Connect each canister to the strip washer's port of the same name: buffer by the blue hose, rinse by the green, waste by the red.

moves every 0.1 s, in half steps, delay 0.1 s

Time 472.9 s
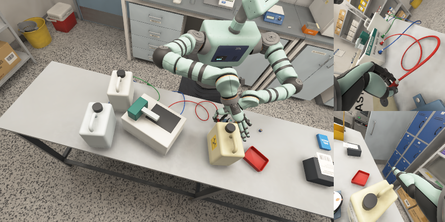C558 R581648333523597510537501407025t547587562i522621581m504629586e503622393 L587697360501598480600500505010t512472604i521451606m505449605e677654396

L501506492t503486495i497510496m500505498
L503500494
hold
hold
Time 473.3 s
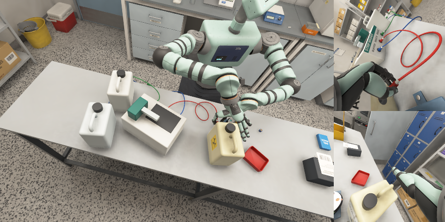C558 R581648333523597510537501407025t547587562i522621581m504629586e503622393 L587699358502598480600500506010t513472604i520451606m505449605e676655396

hold
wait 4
R506504487492494501500
R510514469484486500500
R513522455478480499500
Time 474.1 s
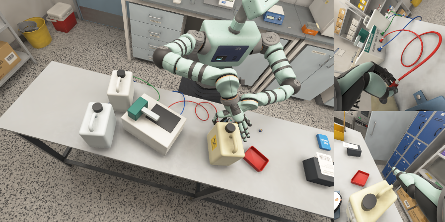C558 R581649331522597508539498408025t547587562i522621581m504629586e503623392 L587699358502598480600500506010t513472604i520451606m506449605e676655396

R516526446474476499500
R517528444472474499500
R515528443472474499500
R515526443472474499500 L504496504
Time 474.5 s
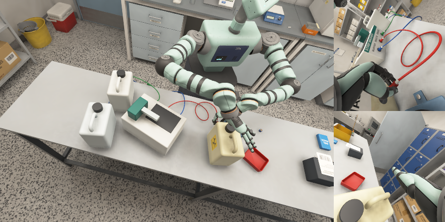C558 R584655319522597494555482418025t547587562i522621581m504629586e507632388 L587699358502598480600500506010t513472604i520451606m506449605e676655396

R517528444472476499500
R516530447474478499500
R514530451476480499500
R508532463484488500500
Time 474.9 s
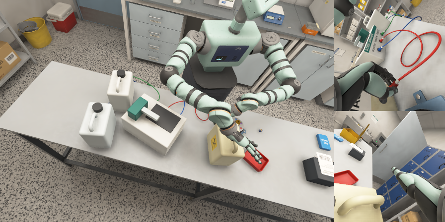C558 R587662305526594479569467435025t547587562i522621581m504629586e513642384 L587699358502598480600500506010t513472604i520451606m506449605e677655396

R503534472492494501500
R502532480
R502530486
R501526492
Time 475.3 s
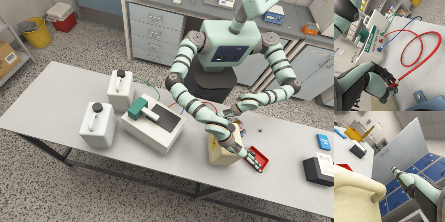C558 R588670297527593474573463443025t547587562i522621581m504629586e519649381 L587699358502598480600500506010t513472604i520451606m506449605e677655396

R500520498
R502514502
R500512502
R500512502
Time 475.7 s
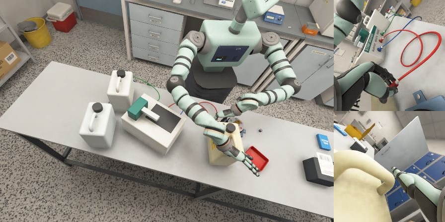C558 R588675295527593474573463443025t547587562i522621581m504629586e521652381 L587699358502598480600500506010t513472604i520451606m506449605e677655396

R502510504
R502506504
R502502504
hold
